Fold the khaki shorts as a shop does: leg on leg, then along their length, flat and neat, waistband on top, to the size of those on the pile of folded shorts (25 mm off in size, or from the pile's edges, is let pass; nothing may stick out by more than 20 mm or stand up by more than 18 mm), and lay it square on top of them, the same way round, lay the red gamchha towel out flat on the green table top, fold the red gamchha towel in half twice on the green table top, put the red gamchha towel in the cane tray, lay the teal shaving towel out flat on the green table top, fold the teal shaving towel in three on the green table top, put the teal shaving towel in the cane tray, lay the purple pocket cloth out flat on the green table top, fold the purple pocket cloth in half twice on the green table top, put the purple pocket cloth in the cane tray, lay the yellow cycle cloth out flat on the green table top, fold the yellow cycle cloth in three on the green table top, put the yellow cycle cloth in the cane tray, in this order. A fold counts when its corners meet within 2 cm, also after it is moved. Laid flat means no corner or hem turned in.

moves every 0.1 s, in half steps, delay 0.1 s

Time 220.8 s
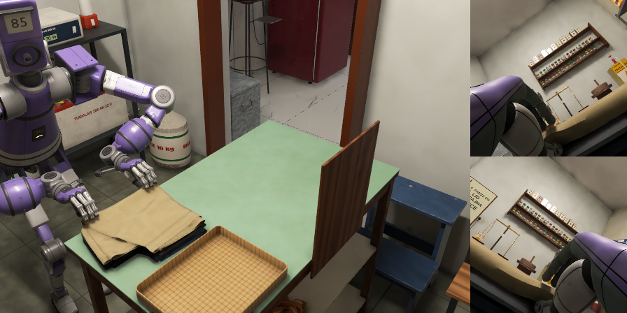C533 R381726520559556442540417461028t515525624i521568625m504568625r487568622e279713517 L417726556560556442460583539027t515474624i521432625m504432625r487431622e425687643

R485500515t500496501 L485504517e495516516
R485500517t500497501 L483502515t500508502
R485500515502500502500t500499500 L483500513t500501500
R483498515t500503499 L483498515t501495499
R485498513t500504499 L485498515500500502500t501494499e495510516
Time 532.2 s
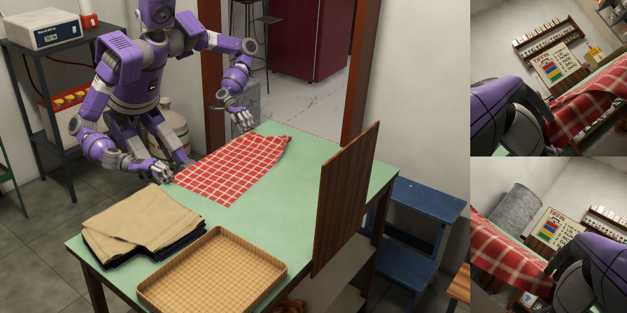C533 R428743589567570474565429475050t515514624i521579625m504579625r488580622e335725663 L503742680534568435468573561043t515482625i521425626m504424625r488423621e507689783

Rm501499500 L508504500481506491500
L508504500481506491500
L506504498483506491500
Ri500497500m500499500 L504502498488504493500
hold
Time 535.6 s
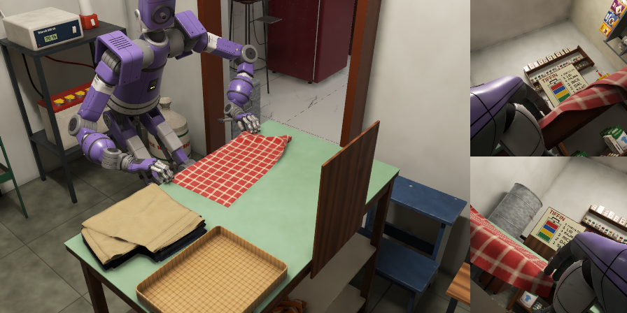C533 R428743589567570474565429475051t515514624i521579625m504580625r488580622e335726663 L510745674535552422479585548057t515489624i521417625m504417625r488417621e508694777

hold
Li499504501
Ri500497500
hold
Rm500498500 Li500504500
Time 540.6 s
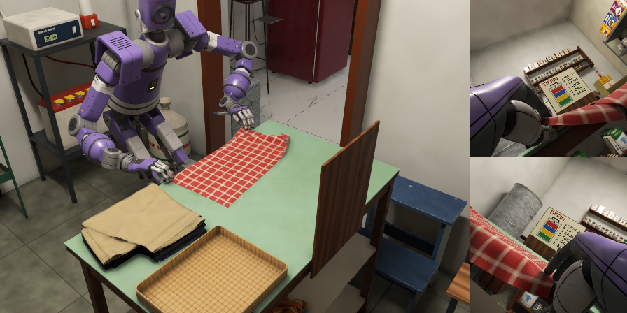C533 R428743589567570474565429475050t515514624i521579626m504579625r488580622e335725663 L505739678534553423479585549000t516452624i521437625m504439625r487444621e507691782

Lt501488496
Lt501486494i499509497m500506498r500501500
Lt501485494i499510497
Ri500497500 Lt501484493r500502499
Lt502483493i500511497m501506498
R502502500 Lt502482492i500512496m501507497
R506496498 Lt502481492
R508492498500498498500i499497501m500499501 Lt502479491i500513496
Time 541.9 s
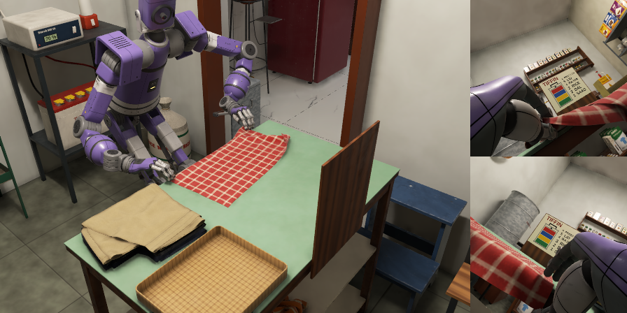C533 R430742588572564474560423478049t515514624i521578625m504579625r488580622e341730666 L505739678534553423478585549000t516452624i521436626m504440626r488447620e507691782

R504502498493498484500 Lt503473487r500501500
R504502498493498484500 Lt503472486i499518493
R504502500495498484500 Lt503471485i499519493m500511495
R502502500497498488500 Lt503470484r500501500
Lt503469483i499520492r500502500
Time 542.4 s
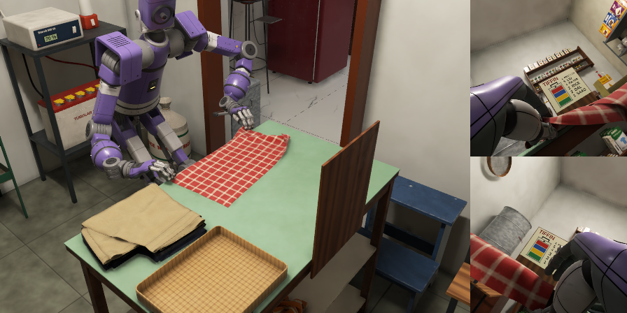C533 R432742588581551472549414483050t515514624i521579625m504579625r488580622e350735669 L505739678534553423479585549000t516451624i522436626m504440626r488448620e507691782

R500500500500500498500 Lt504468483i498521492m501512495
Lt504467482r499500500
Lr500497501
hold
Rt500499500i500502500m500502500r500502500 Lr500498500
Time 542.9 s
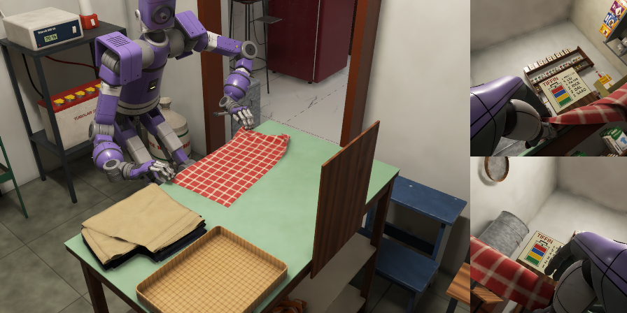C533 R432742588582550472547413483050t515514624i521579625m504579625r488580622e351735669 L505739678535553423479585549000t515451624i520436626m504440626r488448621e507691782

R498502500t500497500i500503500m500503500r500503500 Lr500501499
R496504500 Lr500503499
R494508502
R492512502
R492514502 Lr500499500
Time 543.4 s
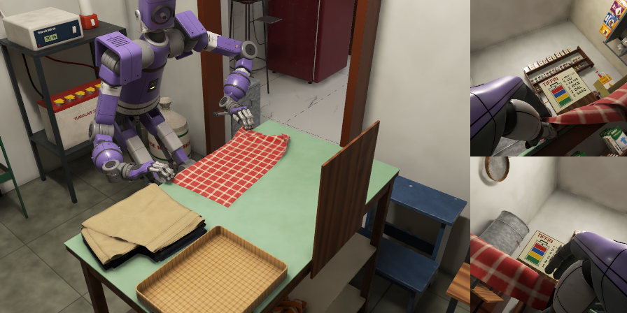C533 R430743588582550472547413484056t515511624i521582625m504582625r487583622e351735670 L505739678535553423479585549000t515451624i520436626m504440626r488449620e507691782

R496514502 Lr500498501
R498514502
R500512500 Lr500501500
Lr500500499
hold
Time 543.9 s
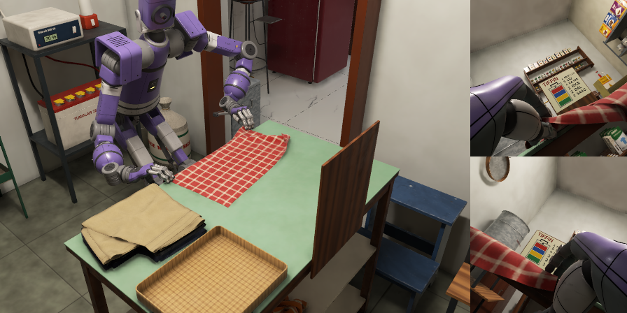C533 R430746589582550472547413484058t515511624i521584625m504584625r487583622e352736670 L505739678535553423479585549000t515451624i520436626m504440626r488448620e507691782

Rm500498500 Lr500499500
Ri500498500 Lr500501500
Ri500497500
Rm500497500
R504504498
R508504494i500496500 Lr500499500
R510504491m500497500
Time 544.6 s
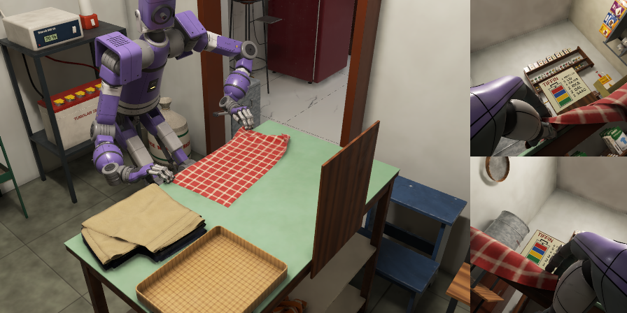C533 R430746588582549472547413484057t515511624i521583625m504583625r487583622e352736670 L505739678535553423479585549000t515451624i520436626m504440626r488449620e507691782

R512504491m500497500
R510504491i500496501m500497500 Lr500501500
R508504494
Rm500497500
hold
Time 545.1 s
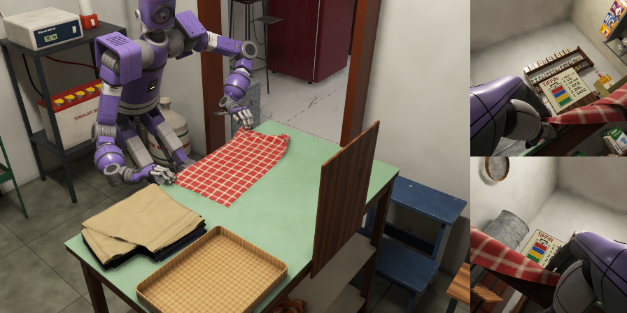C533 R432745587582549472547413484057t515511624i521583626m504582625r487583622e353736668 L505739678535553423479585549000t515451624i520436626m504440626r488448621e507691782

R502506500 Lr500499501
Ri500496499
Lr500498501
Rt500502500i500500499m500496499r500498500 Lr500498500
R500504500502500506500t500508500i500501500m500492500r500493500
R500500500505500512500t500512500i500502500m500495500r500488500 Lr500500499
R500494500507500520500t500508500i500499500m500499500r500493500 Lr500503499
R498492500507500524500t501505499i500493500m500497499r500499500e440470474
R500490502510500527500t501503499i500491500m500496499r500498499e432460462
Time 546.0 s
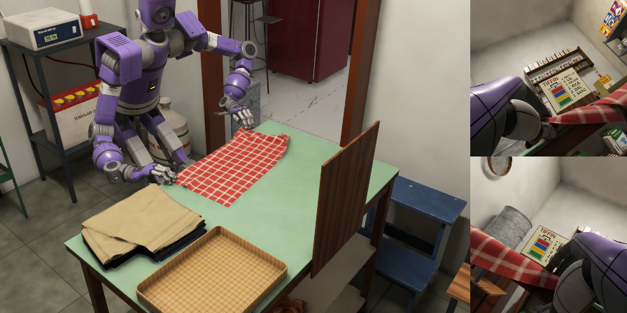C533 R432745587577557473554418481046t515521624i521584625m504581625r487576622e346732665 L505739678534553423479585549000t515451624i520436626m504440626r488448620e507691782

R502488502510500527500e433452452 Lr500499500
R504486502510500527500t500503500i500494500m500495500r500499500e439444444 Lr500498501
R504486502510500527500t500504500i500494500m500496500r500499500e442434435
R504488502507500522500t499500501i500497500m500498501r500497500e456438439 Lr500501500
R506492502505500516500t499500501i500495500m500496501r500495500 Lr500501500
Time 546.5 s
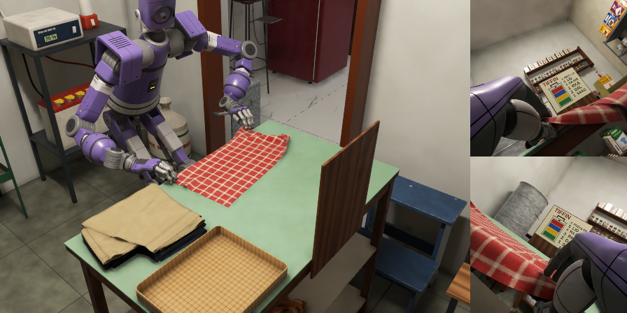C533 R432742587561576479572435475035t516525624i521575626m504576625r487574621e331718651 L505739678535553423479585549000t515451624i520436626m504440626r488448621e507691782

R504494500503500510500i500495500m500496501
Ri500495500m500495500 Lr500498500
R500500500t501509498i500495499m500497499r500497500 Lr500498501
Rt502520494i500489497m500493497r500497500 Lr500499500
Rt502521494i500488497m500493498r500497500 Lr500502499
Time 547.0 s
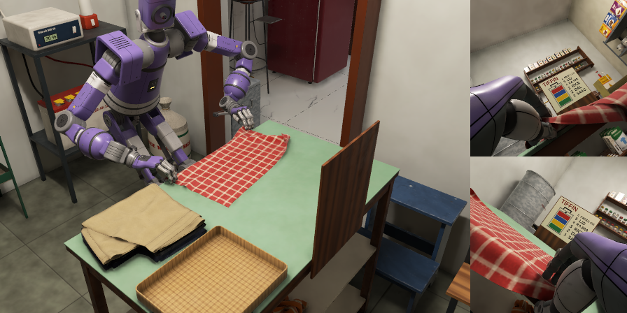C533 R432741587557580480575440474028t515529624i521570625m504572625r487569621e329714647 L505739678535553423479585549000t515451624i520436626m504440626r488447621e507691782

Rt501513496r500498500 Lr500501499
R500502502500500498500t502519492i499486496m500493498r500498500 Lr500501499
R498500504500500494500t502524489i499484495m500491497r500498500 Lr500501500
R498498506498500492500i499484495m500492498r500498500
R498498504498500492500t501516494i500489497r500497500
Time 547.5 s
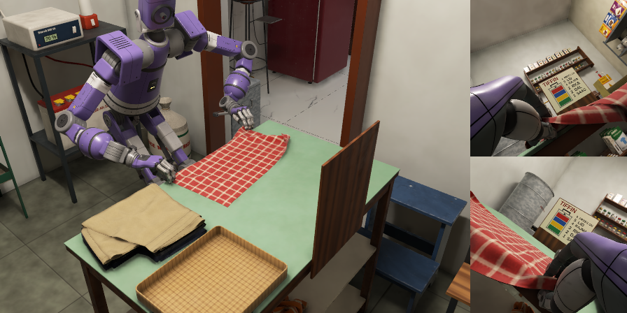C533 R432740588559578480573437474003t518544619i520561623m504563622r487565621e329716650 L504739678535553423479585549000t515451624i520436626m504440626r488449620e507691782

R498498504498500492500t500513495r500497500 Lr500499501
R496496504498500492500t501515494i500490497m500497500r500497500 Lr500498501
R496496504498500492500t501516493i500489497m500496500r500497500
R494496504497500490500t501513494i500491498m500497500r500497500 Lr500498500
R490496505495500490500t502517492i499489496m500496499r500497500 Lr500499500
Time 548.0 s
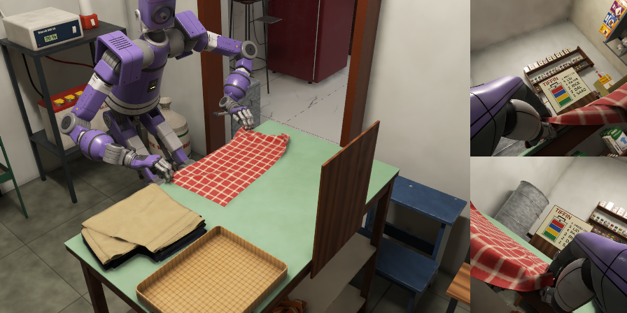C533 R431740589565573478569432476000t516545621i521558623m504559623r487561621e332721656 L505739677535553423479585549000t515451624i520436626m504440626r488448621e507691782

R488498505496500492500t502518491i499488496m500496499r500497500 Lr500501500
R490502503498500492500t502514494i499489497 Lr500503499
R492500502498500492500t501506498i500493498m500500501r500498500 Lr500502499
R494500502498500492500t501503499i500494498r500498500 Lr500499500
R496500504498500492500t501504499m500499501r500498500
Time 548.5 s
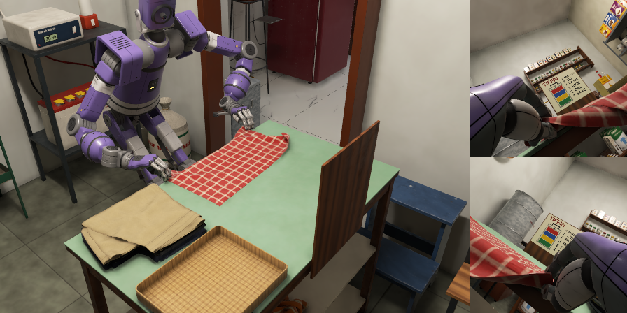C533 R429739590570567476563426478000t516547620i521558624m504558623r487557621e335726663 L505739678535553423479585549000t515451624i520436626m504440626r488449620e507691782

R498500502498500494500i499493498 Lr500499500
Lr500501500
Rt501505498r500499500 Lr500502499
Rt501506498i500492498m501498499
Lr500499500
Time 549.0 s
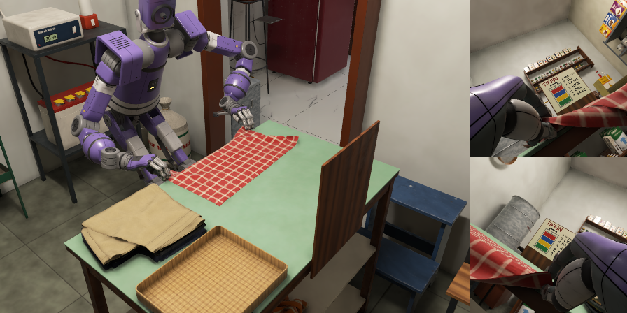C533 R429739590572564475561423479000t515547621i521558625m504557624r487555621e336727665 L505739678535553423479585549000t515451624i520436626m504440626r488449620e507691782

Rr500499500 Lr500499500
Rt501507497
Rm500498499 L500498500r500501500
R498494500502500504500 L502492500504498504500
R498484502504502508500 L502484502510496505500
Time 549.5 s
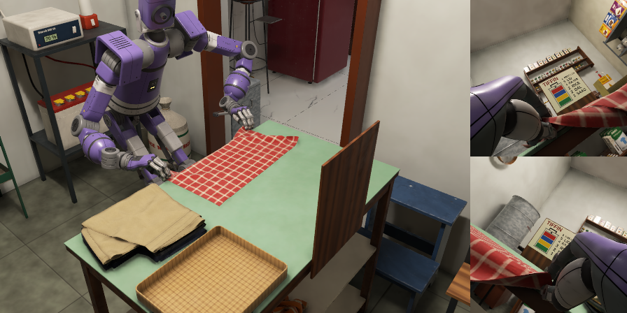C533 R429739590572565475561424479000t516546621i522557625m504557624r487554621e336726664 L505739678534554423478584549000t515451624i520436626m504440626r488449620e507690783

R498474502505504512500 L502472504519494509500
R498466502505506516500i499492497e435428446 L500462504523494511500r500499500
R498464502507508518500e430404428 L500458504525494513500
R498462504507506518500t501509496m500497499e442398427 L502460504525492513500
R502468506507504514500t501512495i499489496m500496499e469434454 L502468504521494511500r500501500
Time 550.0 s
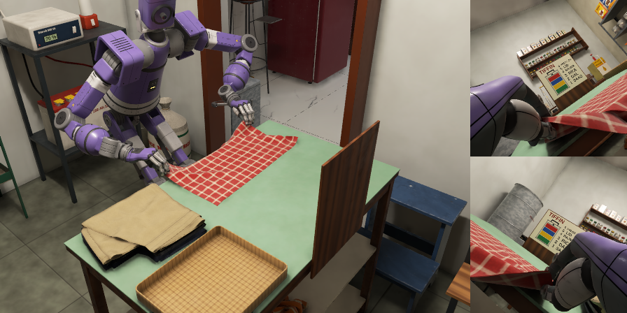C533 R428732591562575475569433472000t516547621i521557625m504557624r487554621e321708650 L505731679533569436468572562000t515451624i520436626m504440626r488448620e508682788

R502476504505504510500t502515493i499487495m500495498e489472479 L500478502517496509500
R500488500t501508497i499491497m500498499 L500488502
Rt501507497i499492497r500499500 Lr500499500
Lr500498501
hold
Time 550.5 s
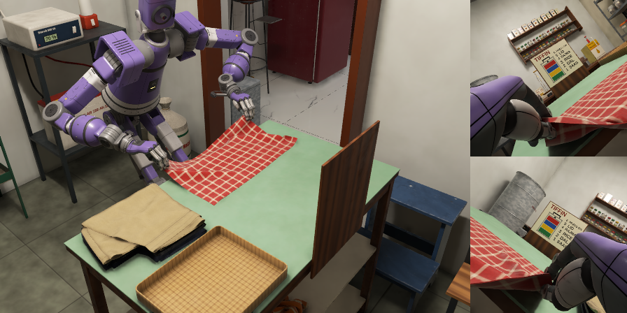C533 R428728591557579476572438469000t516547621i521557625m504556624r487554621e319704648 L505728680531577444463564567000t515451624i520436626m504440626r488449620e508679789

Lr500501500
Lr500501500
hold
Lr500498500
hold
R502494500500500502500 L502496500502498502500
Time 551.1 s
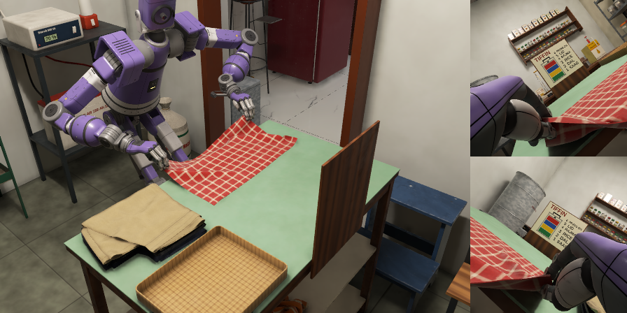C533 R428728591557579476572438469000t516547621i521557625m504556624r487553621e319704648 L505728680531576443463564567000t515451624i520436626m504440626r488448621e508679788

R506484498502502506500 L506486500506496504500r500502499
R510472495504504508500 L514472497508496506500
R513460491507508512500 L520458495512494507500
R517452487509510515500 L524450495517492511500e510460493
R519450485509510517500 L526450494517490511500e511458489
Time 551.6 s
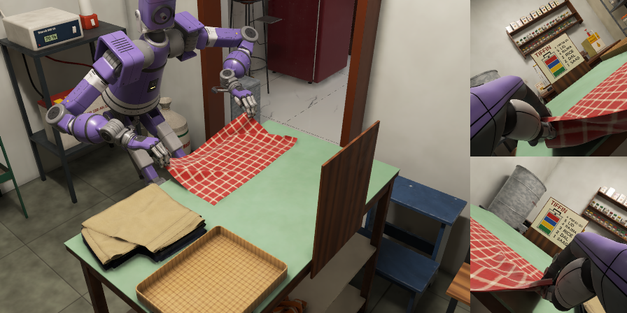C533 R430721590550583477575445464000t516547621i521557625m504556624r487553621e325708644 L508721679529582450458558570000t515451624i520436626m504440626r488449620e509673788

R521450485507508516500 L526450492517490511500
R521450485507508516500 L525450490519492513500
R521452485507508516500 L525452488517492513500
R523452485509508515500 L525452486517490511500
R525454484509508515500 L525456486515490511500
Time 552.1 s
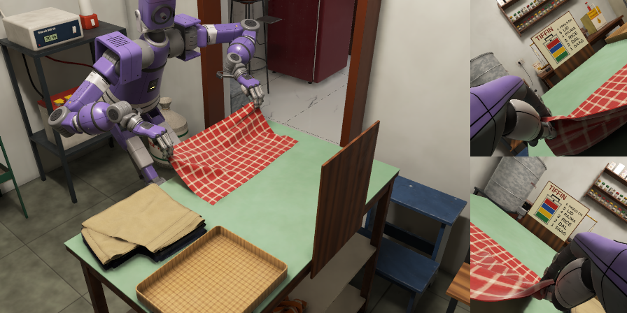C533 R435709586536591480579459455000t516547621i521557625m504556624r487553621e332699628 L515709677524591466447542574000t515451624i520436626m504440626r488449620e512664783

R525454482507508514500t501509496i499490496m500497499 L525456484513492509500
R525454480507506512500t501507497i499491497m500498499 L527456482513492509500
R527456478507506510500 L529456482511492509500
R529458476507506510500 L531458480511492509500
R531456476507506512500 L531458480511492509500
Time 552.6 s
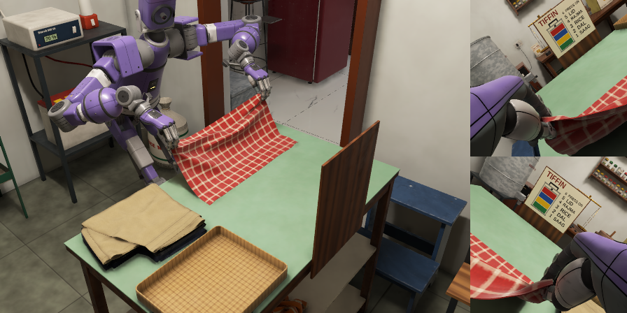C533 R441698581524596484580471447000t516547621i521557625m504556624r487553621e343687615 L521698674518596478438529573000t515451624i520436626m504440626r488449620e515657776

R531456476509506512500 L531458478511492509500
R531456476507506510500 L533458478509492510500e504464462
R531458476507506510500 L531460478511492509500e504464460
R529458476507504510500 L531460478510492507500e502466464
R531458476507504510500 L531460478508494508500
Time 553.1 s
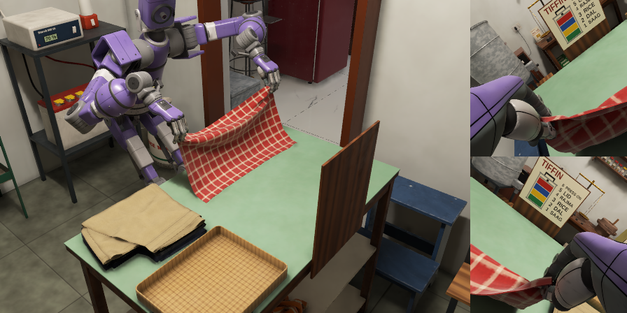C533 R448688575513599491579484441000t516547621i521558625m504556624r487553621e363685607 L529687668511599489431516571000t515451624i520436626m504440626r488449620e516648766

R531458476505506510500 L531458478506494508500
R531458476504506508500 L531458476506494508500
R529462476506506508500 L529462476506494508500
R529462474506504508500 L529464476508496508500
R531460474504506508500 L531462476506496506500
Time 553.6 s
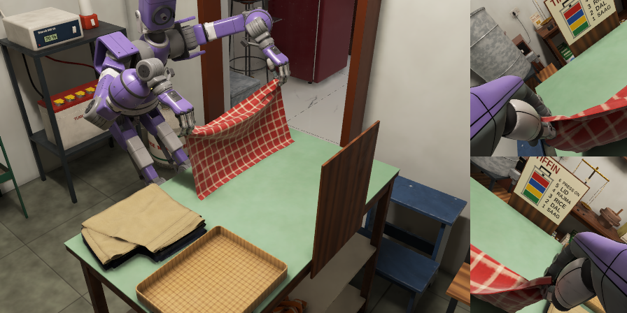C533 R455677569505600497577494437000t516547621i521558625m504556624r487553621e381677604 L537677662504600495427506568000t515450624i520436626m504440626r488449620e516643755

R527464476504504508500t501509496i500490496m500497499 L529464476506496506500
R521472483504504506500t501508497i500491496 L523472483504496506500
R513482487t501507497m500498499 L513482487i500522491
R508492496i499492497 L506492496502498500500
L502498500
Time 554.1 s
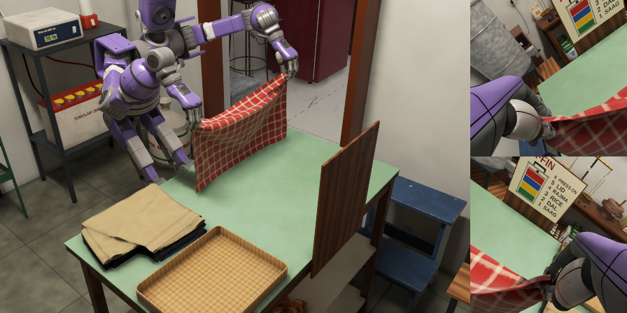C533 R460670564500600500575500434000t516547621i522557625m504556624r487553621e391670604 L542670658500600500425500566000t515450624i521436626m504440626r488449620e515640747

hold
Lt504467482
hold
hold
hold
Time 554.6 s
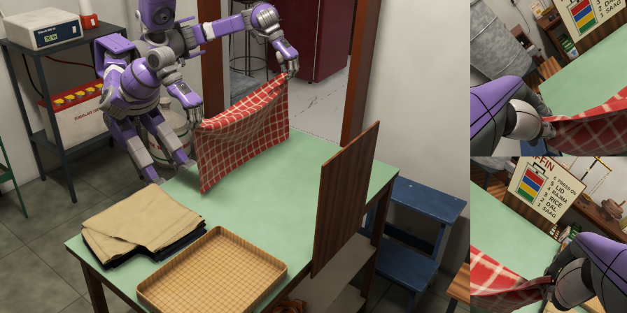C533 R461670565501600500575500434000t516547621i521558625m504556624r487553621e391670604 L542670658500600500425500566000t516450624i521436626m504440626r488449620e515640747

hold
hold
R500500500500500502500
hold
hold
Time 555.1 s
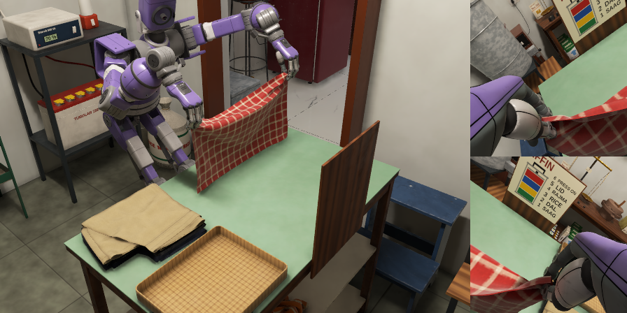C533 R461670565500600500575500434000t516547621i521558625m504556624r487553621e391669604 L542670658500600500425500566000t516450624i521436626m504440626r488449620e515640747

hold
hold
hold
hold
hold
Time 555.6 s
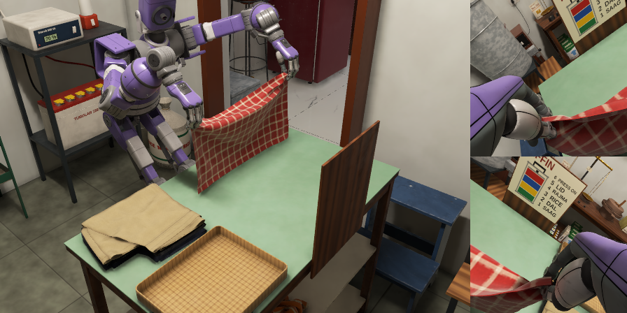C533 R461670565500600500575500434000t516547621i521558625m504556624r487553621e391669604 L542670658500600500425500566000t516450624i521436626m504440626r488449620e515640747

hold
hold
R500498498502500500500 L500494500500500502500
R498494498502500502500 L500488500502500504500
R500490498504500506500 L502480500504500506500
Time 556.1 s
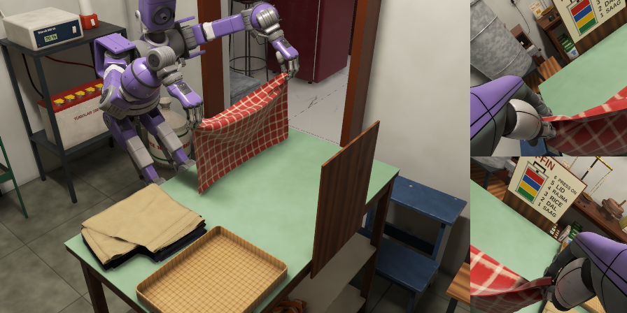C533 R461670564500600501575501434000t516547621i521558625m504556624r487553621e391669604 L542669658499600500425499566000t516450624i521436626m504440626r488449620e515639747

R500490498506500508500 L502478502506500506500
R500490498504500506500 L504478502504500506500
R500492498502500504500 L502484502504500504500
L500492500502500502500
L500498500
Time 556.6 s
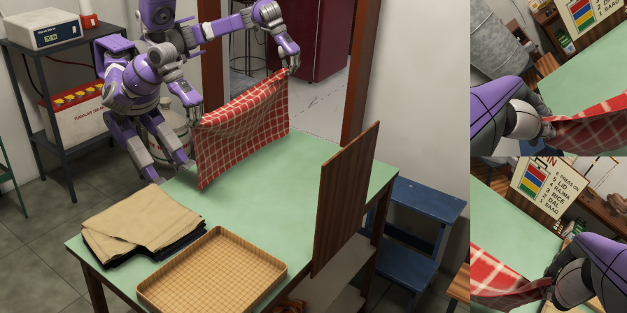C533 R460667564495600504575507435000t516547621i521558625m504556624r487553621e395665604 L543664658495600504425493566000t516450624i521436626m504440626r488449620e514637743

hold
hold
B502500500
B512500500
B528500500
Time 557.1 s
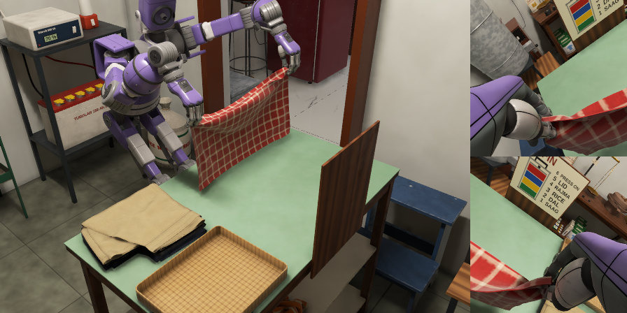C533 R460667564495600504575506435000t516547621i521558625m504556624r487553621e396665603 L543664658495600504425493566000t516450624i521436626m504440626r488449620e515637742

R504504496 B543500500
R508508494502500502500 B550500501
B547500501
B535500500
R494494504 B517500500
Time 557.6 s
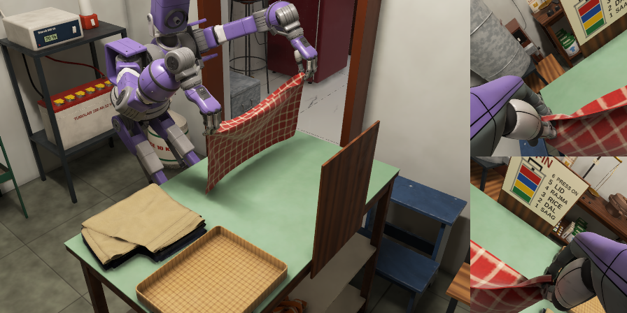C533 R478668549494600505575508435000t516547621i521558625m504556624r487553621e412665589 L560665644494600505425493566000t516450624i521436626m504440626r488449620e531637728

hold
hold
hold
hold
hold
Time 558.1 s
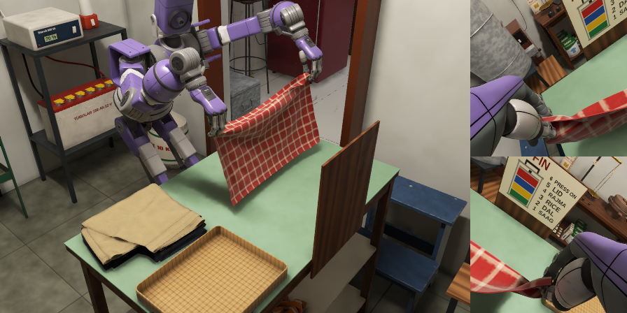C533 R478667549495600505575507435000t516547621i521558625m504556624r487553621e413665589 L561664643495600504425493566000t516450624i521436626m504440626r488449620e532637728

hold
hold
hold
hold
hold
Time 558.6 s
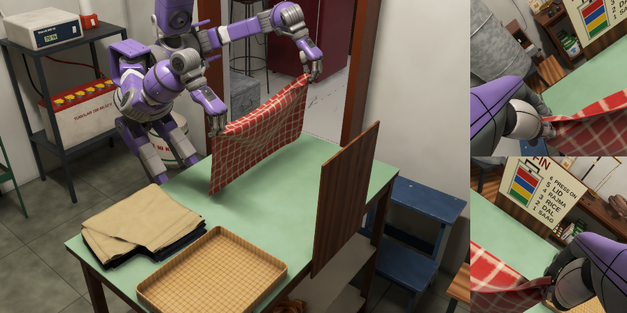C533 R479667548495600505575507435000t516547621i521558625m504556624r487553621e413665588 L561664643495600504425493566000t516450624i521436626m504440626r488449620e532637728

hold
hold
hold
hold
hold
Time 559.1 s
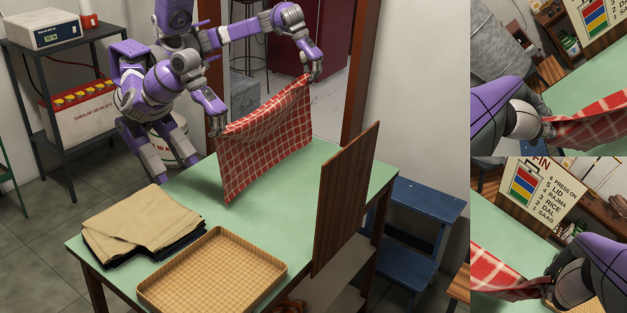C533 R479667548495600505575507435000t516547621i521558625m504556624r487553621e413665588 L561664643495600504425493566000t516450624i521436626m504440626r488449620e532637728

hold
hold
hold
hold
hold
